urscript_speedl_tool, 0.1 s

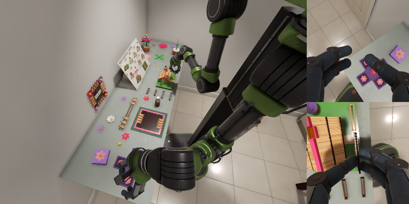R 229 784 956, 13 99 12, 96 -9 -26, 0, tips 0 -7 144, 12 8 146, -12 8 146. L -66 515 59, -42 85 -31, -59 0 81, 20, tips 0 19 145, 12 -18 147, -12 -18 147. Base. Camera 935, 4 79 61, 100 -5 0

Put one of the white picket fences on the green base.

speedl(in_tool([-0.086, 0.016, -0.048, 0.00, 0.00, 0.00]), a=5) # right
rq_move(255) # right
set_thumb([0.000, 0.000, 0.000]) # right
set_index([0.000, 0.000, 0.000]) # right
set_middle([0.000, 0.000, 0.000]) # right
speedl(in_tool([0.000, 0.000, 0.000, 0.00, 0.00, 0.00]), a=5) # left
rq_move(215) # left
set_thumb([0.000, 0.000, 0.000]) # left
set_index([0.000, 0.000, 0.000]) # left
set_middle([0.000, 0.000, 0.000]) # left
set_base([0.000, 0.000, 0.00])
